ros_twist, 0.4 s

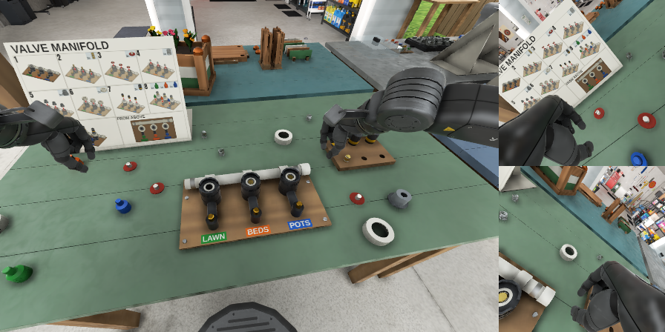R 480 -247 95, 0 0 -100, 100 8 0, 8, tips 15 30 124, 15 64 126, 6 43 73, -10 40 65, -22 39 59. L 462 313 124, 0 0 -100, -100 0 0, 11, tips 15 -28 124, 15 -65 125, 6 -44 75, -10 -40 66, -21 -39 60. Base. Head -6 41. Camera 139 -8 440, 66 -7 -75, -10 -100 1

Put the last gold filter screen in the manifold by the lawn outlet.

right_twist: {linear: {x: 0.049, y: -0.178, z: -0.056}, angular: {x: 0.00, y: 0.01, z: 0.24}}
right_gripper: {position: 0.008}
right_thumb: {thumb_x: 0.000, thumb_y: 0.000, thumb_z: 0.000}
right_index: {index_x: 0.000, index_y: 0.000, index_z: 0.000}
right_middle: {middle_x: 0.000, middle_y: 0.000, middle_z: 0.000}
right_ring: {ring_x: 0.000, ring_y: 0.000, ring_z: 0.003}
right_little: {little_x: 0.000, little_y: 0.000, little_z: 0.000}
left_twist: {linear: {x: 0.000, y: 0.000, z: 0.000}, angular: {x: 0.00, y: 0.00, z: 0.00}}
left_gripper: {position: 0.012}
left_thumb: {thumb_x: 0.000, thumb_y: 0.000, thumb_z: 0.000}
left_index: {index_x: 0.000, index_y: 0.000, index_z: 0.000}
left_middle: {middle_x: 0.000, middle_y: 0.000, middle_z: 0.000}
left_ring: {ring_x: 0.000, ring_y: 0.000, ring_z: 0.000}
left_little: {little_x: 0.000, little_y: 0.000, little_z: 0.000}
cmd_vel: {linear: {x: 0.000, y: 0.000}, angular: {z: 0.000}}
head: {pan: 0.00, tilt: 0.00}
